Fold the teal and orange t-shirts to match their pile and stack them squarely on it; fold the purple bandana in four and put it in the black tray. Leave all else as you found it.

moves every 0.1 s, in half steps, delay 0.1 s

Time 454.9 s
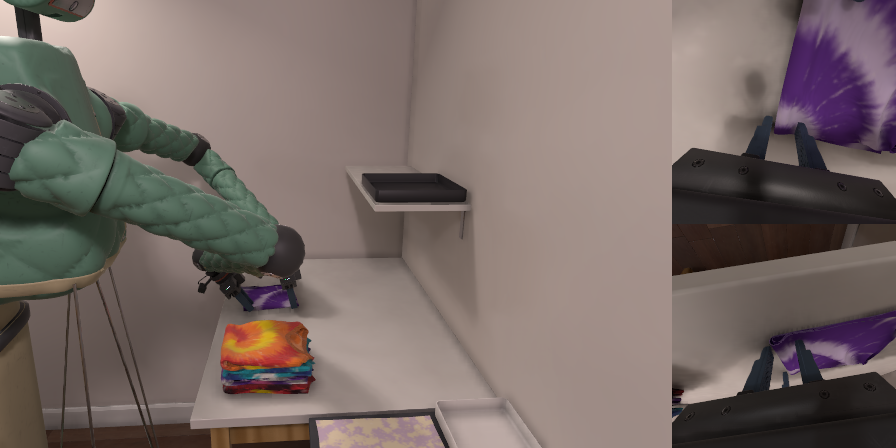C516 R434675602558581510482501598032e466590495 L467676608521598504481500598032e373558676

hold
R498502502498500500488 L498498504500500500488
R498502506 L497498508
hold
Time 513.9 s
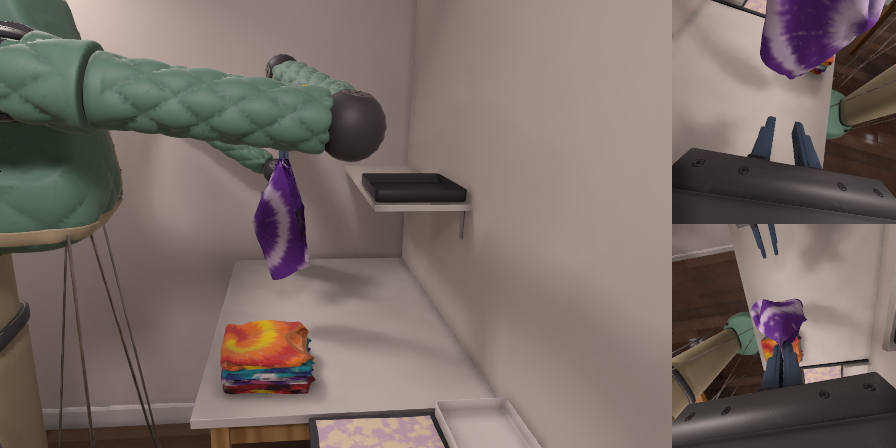C516 R464550570499600505599500517002e501518449 L456615617511574434401500484024e341515682

hold
hold
hold
hold
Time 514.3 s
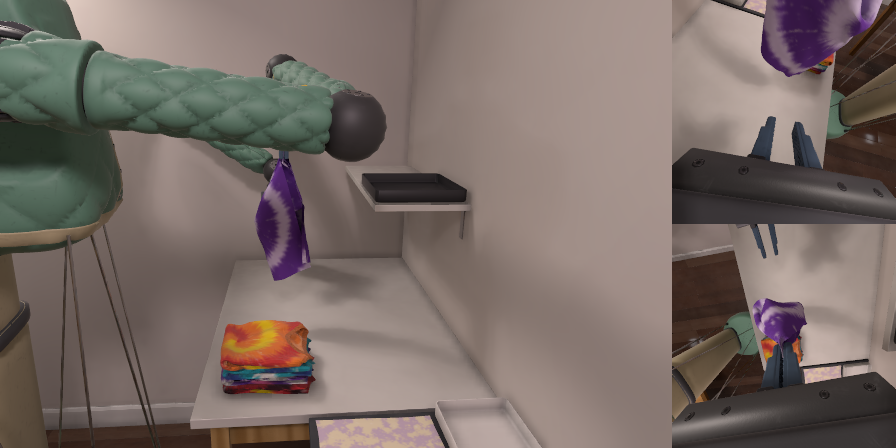C516 R464550570499600505599500517002e501518449 L456615617511574434401500484024e341515682

hold
hold
hold
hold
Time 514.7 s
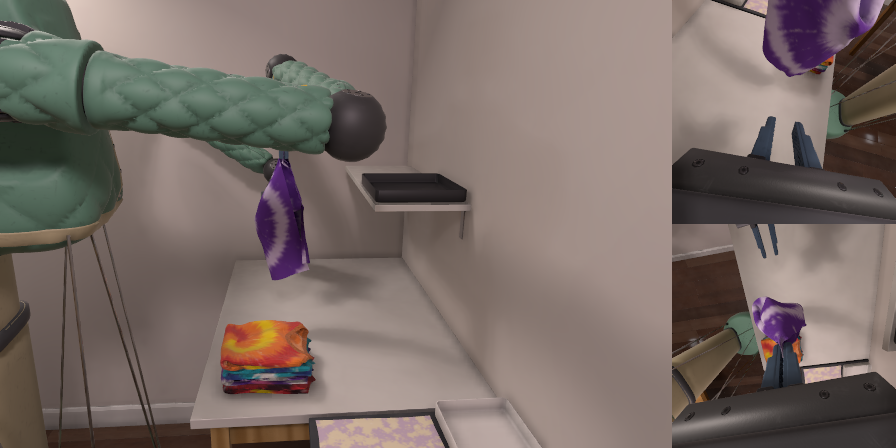C516 R464550570499600505599500517002e501518449 L456615617511574434401500484024e341515682

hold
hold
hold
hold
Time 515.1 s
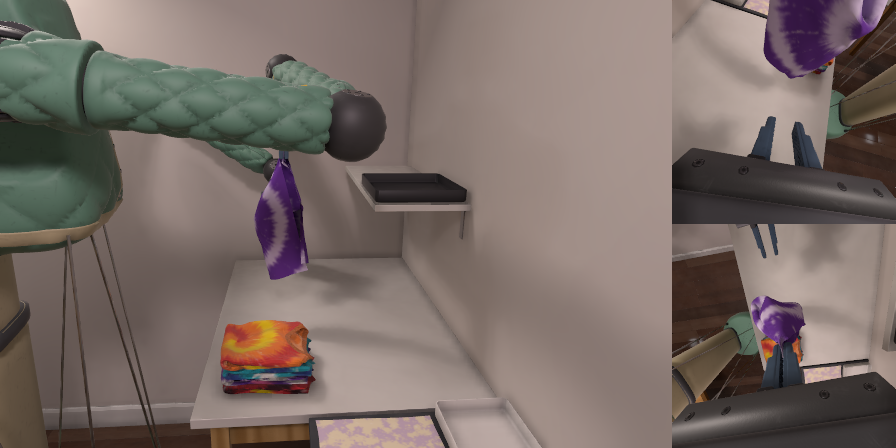C516 R464550570499600505599500517002e501518449 L456615617511574434401500484024e341515682

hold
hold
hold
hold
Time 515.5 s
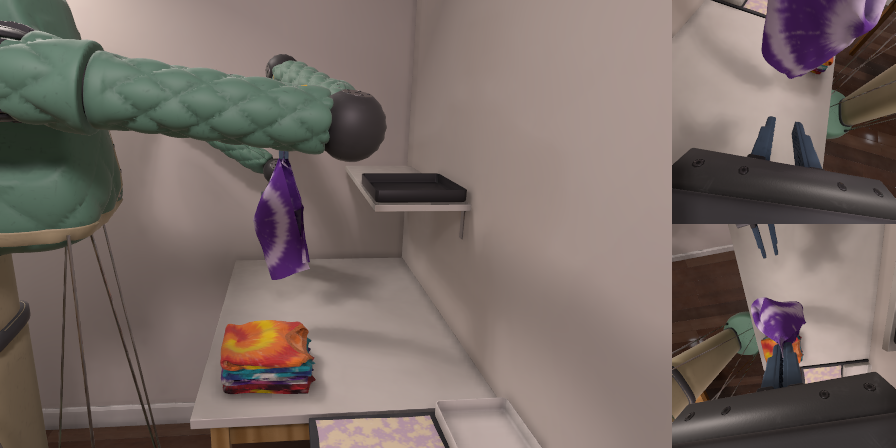C516 R464550570499600505599500517002e501518449 L456615617511574434401500484024e341515682

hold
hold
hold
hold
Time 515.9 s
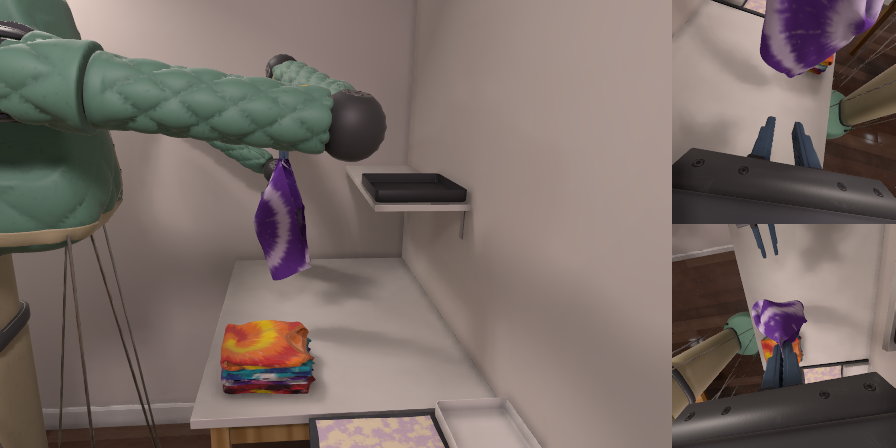C516 R464550570499600505599500517002e501518449 L456615617511574434401500484024e341515682

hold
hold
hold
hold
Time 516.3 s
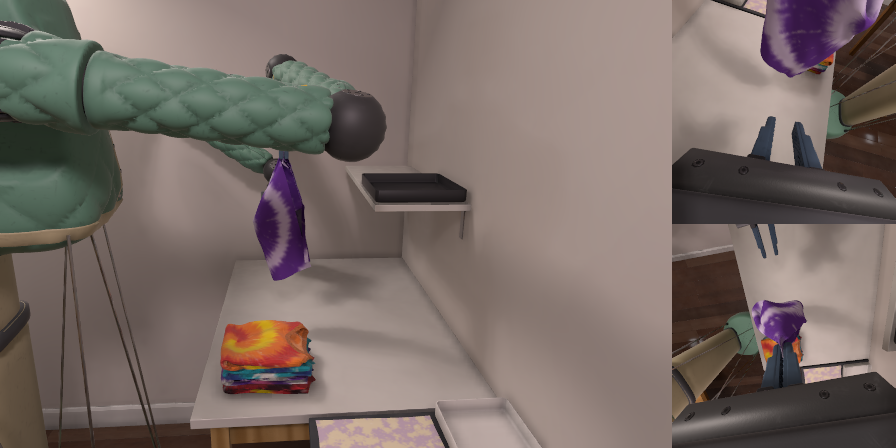C516 R464550570499600505599500517002e501518449 L456615617511574434401500484024e341515682

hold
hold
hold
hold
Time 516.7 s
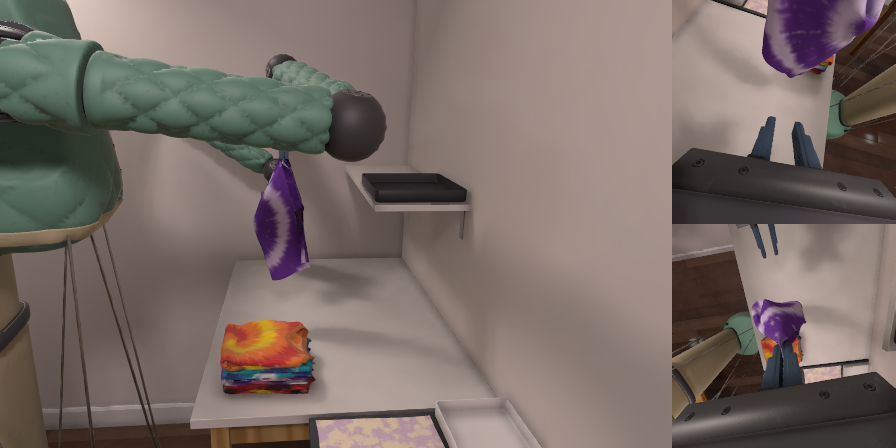C516 R464550570499600505599500517002e501518449 L456615617511574434401500484024e341515682

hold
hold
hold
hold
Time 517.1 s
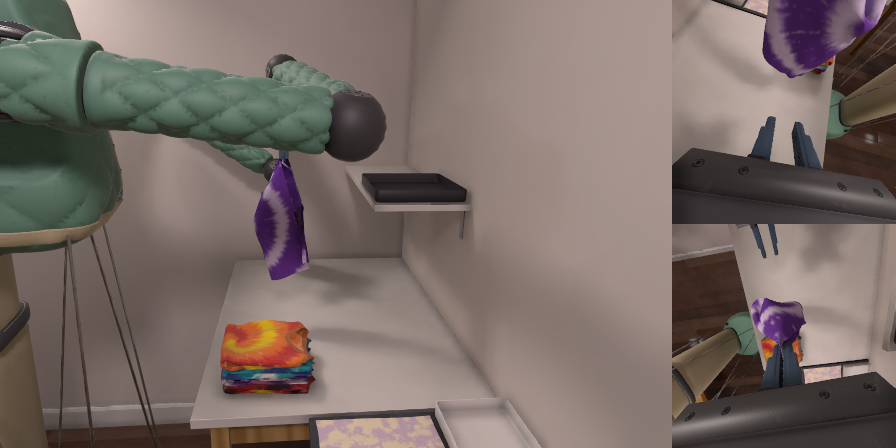C516 R464550570499600505599500517002e501518449 L456615617511574434401500484024e341515682

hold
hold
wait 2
R498496496500498498500 L500496498498500500500
R498494496500494498500 L500496496
